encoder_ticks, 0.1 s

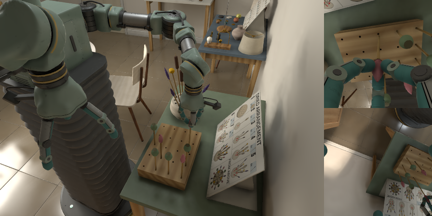R joints 118 53 -92 108 -115 130 100, 431 -284 498, 0 0 -100, 0 100 0, 142, tips 0 -82 147, 71 41 147, -71 41 147. L joints 88 20 -97 78 -121 98 -34, 571 93 256, 1 0 -100, 46 -89 1, 11, tips 0 13 146, 12 -7 147, -12 -7 147. Torso joints 483. Base. Camera 761 -485 862, -36 66 -66, 89 45 -4
3387,2652,998,3273,739,3531,3184,142,0,-82,147,71,41,147,-71,41,147,3050,2277,947,2938,675,3165,1656,11,0,13,146,12,-7,147,-12,-7,147,483,0,0,2048

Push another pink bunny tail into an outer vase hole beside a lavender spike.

3383,2652,1000,3277,739,3528,3189,142,0,-82,147,71,41,147,-71,41,147,3043,2380,986,3104,655,3162,1740,0,0,1,140,-3,2,138,3,2,138,485,0,0,2048
